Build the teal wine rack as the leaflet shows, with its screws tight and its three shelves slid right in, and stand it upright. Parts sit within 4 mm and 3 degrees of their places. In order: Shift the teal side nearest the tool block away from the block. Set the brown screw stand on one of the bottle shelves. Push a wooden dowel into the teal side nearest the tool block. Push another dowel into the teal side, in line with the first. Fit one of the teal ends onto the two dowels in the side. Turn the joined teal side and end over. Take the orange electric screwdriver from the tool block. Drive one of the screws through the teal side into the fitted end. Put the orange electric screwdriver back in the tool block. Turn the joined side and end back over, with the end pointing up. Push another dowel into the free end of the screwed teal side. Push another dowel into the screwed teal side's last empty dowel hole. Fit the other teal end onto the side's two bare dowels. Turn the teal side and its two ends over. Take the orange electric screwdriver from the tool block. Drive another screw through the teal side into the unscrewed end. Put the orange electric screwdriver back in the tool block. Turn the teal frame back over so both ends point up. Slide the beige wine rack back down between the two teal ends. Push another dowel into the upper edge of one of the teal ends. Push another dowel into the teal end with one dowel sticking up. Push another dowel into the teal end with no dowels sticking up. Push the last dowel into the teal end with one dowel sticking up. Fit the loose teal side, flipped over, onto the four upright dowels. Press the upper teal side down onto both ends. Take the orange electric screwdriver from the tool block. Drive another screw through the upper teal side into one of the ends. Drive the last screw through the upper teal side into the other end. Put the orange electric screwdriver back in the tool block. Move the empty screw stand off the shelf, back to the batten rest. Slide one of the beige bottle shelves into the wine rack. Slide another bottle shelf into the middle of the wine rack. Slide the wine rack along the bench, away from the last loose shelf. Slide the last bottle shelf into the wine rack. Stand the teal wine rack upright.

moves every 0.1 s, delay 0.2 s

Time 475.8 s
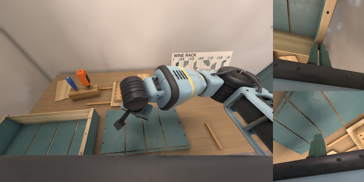C550 R503602295507598516409500542000e575554298 L332611286498598518400500492006e355535206 E500550

L499494500
hold
hold
L501499500500500500500
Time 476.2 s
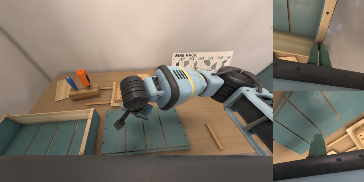C550 R504602295507598516409500542000e576553298 L332611286499599517400500492006e356535205 E500550

hold
hold
hold
L501499500500500500510
L500497500
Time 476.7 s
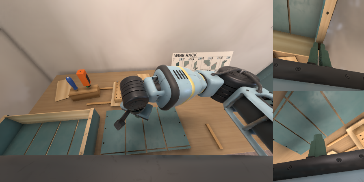C550 R504602295507598516409500542000e576554298 L332611286499599517400500492006e356535206 E500550

L499495500
L499496500
hold
hold
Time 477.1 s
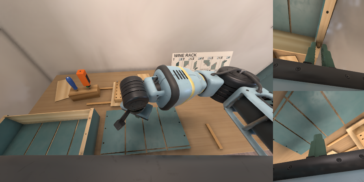C550 R503602295507598516409500542000e575554298 L332609286499598517400500492016e356535205 E500550

L500499500500500500496
L500494500
L500488500
L500490500
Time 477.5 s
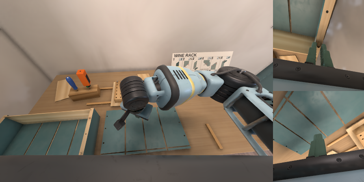C550 R504602295507598516409500542000e575554298 L332608286499599517400500492012e356535205 E500550

hold
L500499500
L500500500500500500496
hold
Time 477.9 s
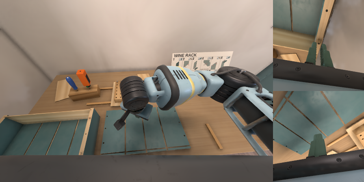C550 R504602295507598516409500542000e575554298 L332605286499599517400500492012e356534205 E500550

L500500499
L500500500500500500494
L500500500
L500503500
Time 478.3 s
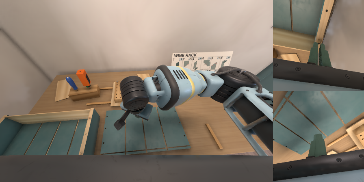C550 R504602295507598516409500542000e575554298 L332605286499598517400500492000e356534205 E500550

L500509500
L500514500
L500517500
L500522500
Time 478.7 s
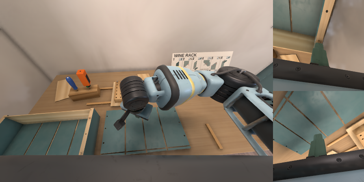C550 R503602295507598516409500542000e575554298 L332607286499598518400500492000e355534205 E500550

L499526500
L499526500
hold
hold
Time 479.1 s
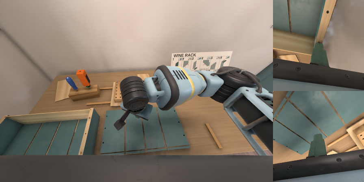C550 R503602295507598516409499542000e574554299 L331610287498598519400500491000e355535206 E500550

hold
L499510500
L499498500
L499485500
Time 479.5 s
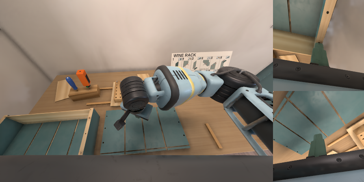C550 R503602295507598516409500542000e575554299 L331610286498598518400500492000e355535206 E500550

L500476500
L501481500
hold
hold
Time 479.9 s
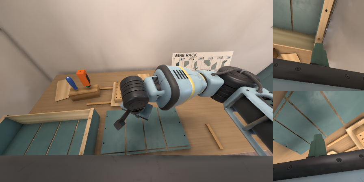C550 R503602295507598516409500542000e575553298 L332603286499598517400500492000e356533204 E500550

hold
L500492500500500500510
L500483500500500500517
L500470500e501500495
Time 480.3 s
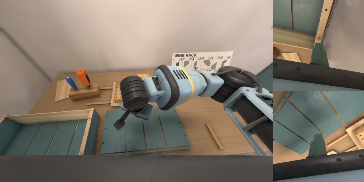C550 R504602295507598516409500542000e575553298 L332601286499599517400500492005e356533204 E500550

L501460500500500500503e501500495
L505456502e500499500
L511461506e499501504
L522475515
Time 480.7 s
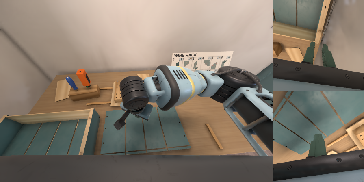C550 R504602295507598516409500542000e575553298 L333586286498598518400500492020e356533203 E500550

L533488522
L540496526
L543499527
L545500528
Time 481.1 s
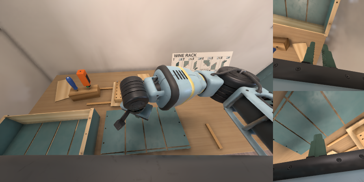C550 R504602295507598516409500542000e575554298 L345578294498598517400500492020e355535209 E500550

L545500528
L544501528
L544501528
L545500528
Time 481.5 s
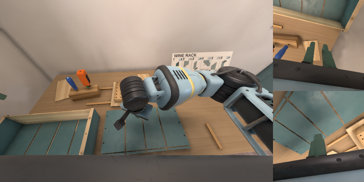C550 R504602295507598516409500542000e575554298 L364579306498599517400500492020e355540222 E500550

L545500528
L544500528
L544500528e513511543
L544500528
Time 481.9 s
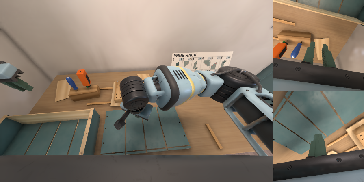C550 R503602295507598516409500542000e575554298 L384578318498598517400500492020e358547240 E500550

L544500528
L545501528
L545501528
L544500528
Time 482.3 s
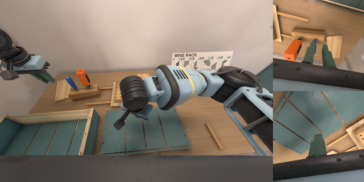C550 R504602295507598516409500542000e575553298 L403578330498599517400500492020e366551258 E500550

L544500527
L544500527e530496534
L544500528e531489532
L544499528e534490531
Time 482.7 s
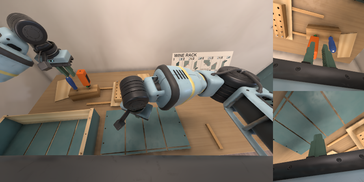C550 R504602295507598516409500542000e575553298 L422578342499599517400500492020e379552275 E500550

L545500528e537494530
L544500528
L544500527
L544499527
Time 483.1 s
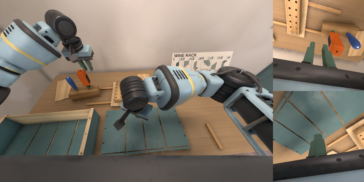C550 R504602295507598516409500542000e575553298 L441578354498599517400500492020e395548288 E500550

L543501527
L539506525
L532515520
L520529513
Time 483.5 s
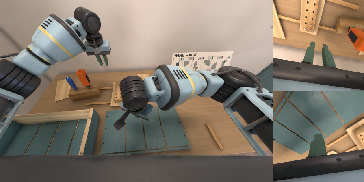C550 R503602295507598516409500542000e575553298 L459579365499599517400500492020e415546297 E500550

L508541506
L501550502e498523497
L500551501e499526496
L500550500
